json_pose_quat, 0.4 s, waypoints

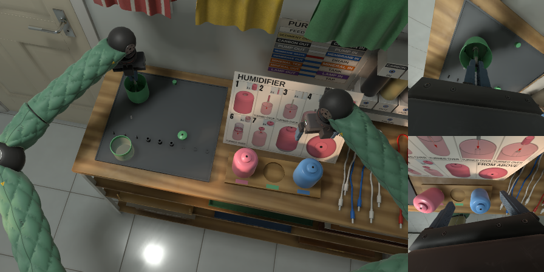R 598 -510 214, 0 0 -100, 0 -100 0, 104. L 907 80 143, -1 0 -100, -1 -100 0, 6. Base. Camera 147 -117 1330, 39 -3 -92, -8 -100 0
{"right": {"position": [0.598, -0.510, 0.214], "rotation": [0.000, -1.000, 0.002, 0.000], "gripper": 0.104}, "left": {"position": [0.907, 0.080, 0.143], "rotation": [0.001, 1.000, -0.004, -0.003], "gripper": 0.006}, "base": [0.000, 0.000, 0.000]}

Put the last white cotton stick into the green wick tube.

{"right": {"position": [0.599, -0.510, 0.213], "rotation": [-0.001, -1.000, 0.000, 0.000]}, "left": {"position": [0.908, 0.080, 0.112], "rotation": [0.003, 1.000, -0.004, -0.003], "gripper": 0.000}}
